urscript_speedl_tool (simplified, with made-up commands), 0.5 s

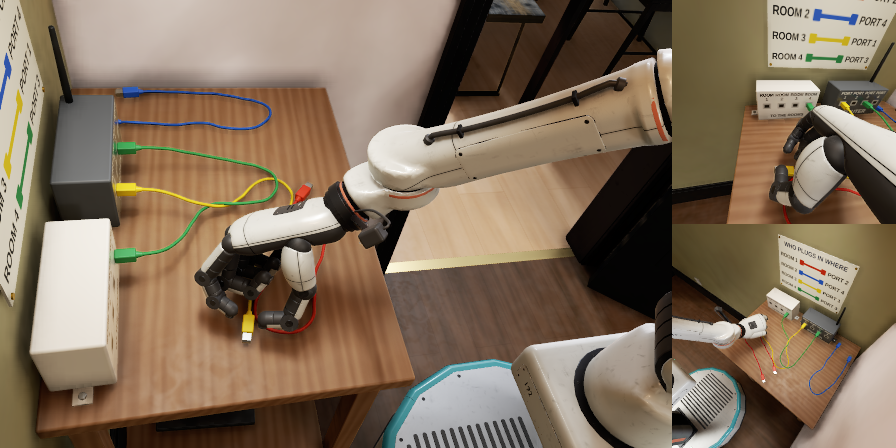R -10 681 386, -14 87 -47, -97 -2 25, 12, tips 24 43 154, 25 91 156, 9 62 105, -14 57 94, -30 55 84. Base. Camera 717, 12 76 64, 99 -16 0

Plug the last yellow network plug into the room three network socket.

speedl(in_tool([-0.016, -0.008, 0.041, 0.17, 0.01, -0.14]), a=5)
rq_move(233)
set_thumb([0.000, 0.000, 0.000])
set_index([0.000, 0.000, 0.000])
set_middle([0.000, 0.000, 0.000])
set_ring([0.000, 0.000, 0.000])
set_little([0.000, 0.000, 0.000])
set_base([0.000, 0.000, 0.000])
